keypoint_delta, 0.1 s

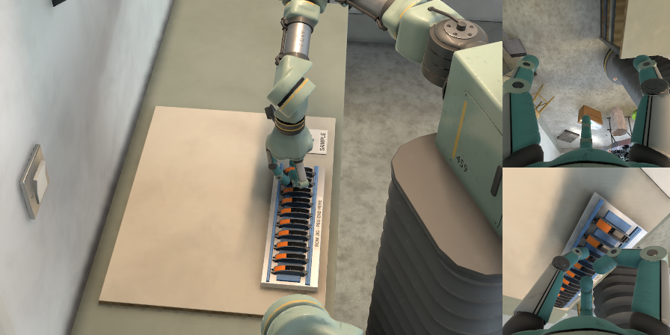R 68 1230 1182, 0 100 0, 100 0 -10, 11, tips 0 -3 148, 16 10 109, -16 10 108. L 49 1007 497, 0 100 0, -31 0 95, 142, tips 0 82 147, 71 -41 147, -71 -41 147. Base. Camera 2113, -1 71 70, 100 1 0

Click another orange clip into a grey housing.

R502501516505501501496501501t500502499i500499500m500500501 L500500500501500500501500500 B500500500
